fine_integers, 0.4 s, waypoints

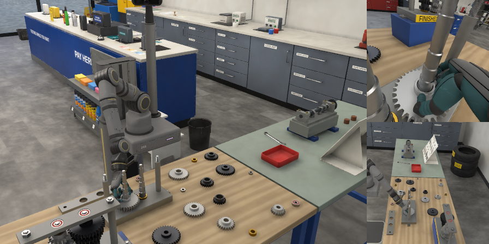R 472 -297 872, 49 20 -85, 38 -93 0, 20, tips 14 17 92, 14 61 93, 5 38 53. Base. Camera 1540 -784 1733, -74 53 -41, 58 81 0
47224,-29676,87153,-28684,-5579,-8197,1966,1416,1702,9190,1352,6078,9286,512,3778,5287,0,0,0

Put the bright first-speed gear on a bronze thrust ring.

47189,-29679,87034,-28665,-5566,-8176,2554,1316,1245,9216,1248,6501,9292,512,3781,5278,-4,0,0
